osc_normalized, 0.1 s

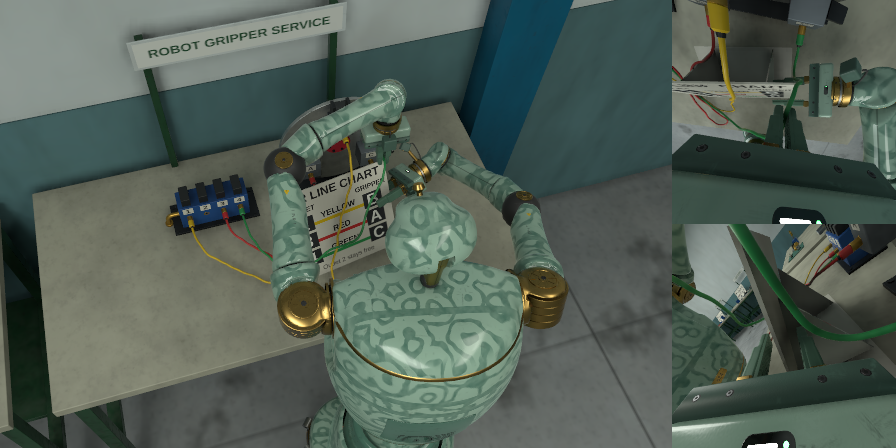R 488 30 139, -47 87 -18, 80 33 -51, 36. L 517 26 278, -6 -1 -100, 17 -99 0, 5. Base. Camera -507 252 1647, 52 -6 -85, -7 -100 3

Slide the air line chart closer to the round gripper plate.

[0.033, -0.062, 0.014, 0.000, 0.000, 0.000, 0.35, 0.000, 0.000, 0.000, 0.000, 0.000, 0.000, 1.00, 0.000, 0.000, 0.000]
